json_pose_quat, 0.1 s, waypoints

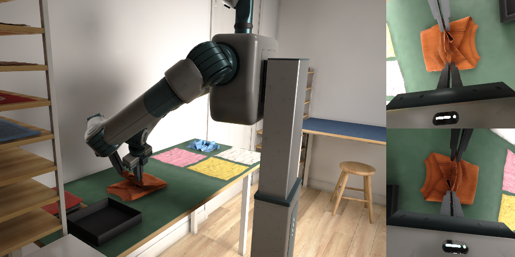R 479 69 859, 27 -37 -89, -18 -93 33, 4. L 599 46 860, -27 -27 -93, 18 93 -32, 6. Base. Camera -312 1059 1396, 45 -86 -24, -88 -47 2
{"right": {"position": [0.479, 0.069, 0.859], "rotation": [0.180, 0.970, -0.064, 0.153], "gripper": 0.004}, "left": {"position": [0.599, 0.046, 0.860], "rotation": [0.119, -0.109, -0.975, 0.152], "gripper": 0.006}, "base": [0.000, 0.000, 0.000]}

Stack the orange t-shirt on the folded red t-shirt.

{"right": {"position": [0.483, 0.094, 0.831], "rotation": [0.199, 0.967, -0.057, 0.152], "gripper": 0.000}, "left": {"position": [0.604, 0.072, 0.833], "rotation": [0.118, -0.111, -0.971, 0.176]}}
